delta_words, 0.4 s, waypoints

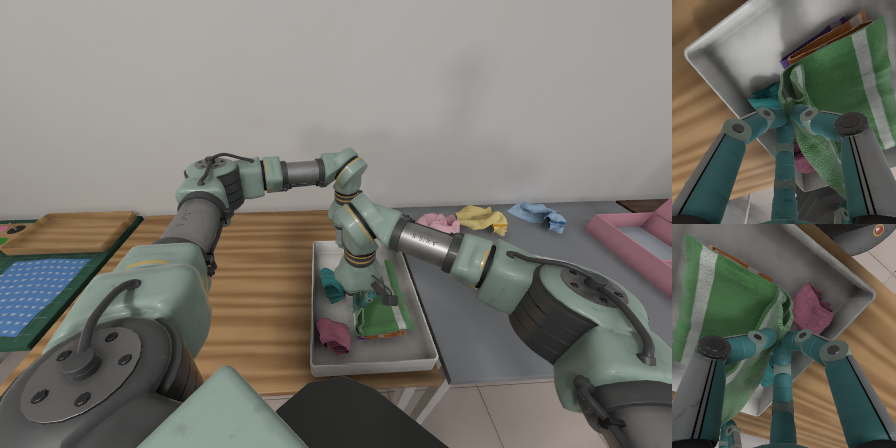R 45 502 331, 0 100 0, -100 0 -9, 2, tips 0 -17 145, 6 2 145, -4 0 146. L 26 507 533, 0 100 0, 100 0 8, 2, tips 0 15 146, 4 -2 146, -6 -2 146. Base. Head 37 39. Camera 1441, 0 63 77, 100 0 0

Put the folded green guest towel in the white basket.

R right 98 down 17 away 4 tipnear 1 tipleft 11 open 7t500515492i479490485m521490484 L right 97 down 18 away 4 tipnear 1 ccw 1 tipleft 11 open 8t500484492i478513483m521511484 B500500500 E500500
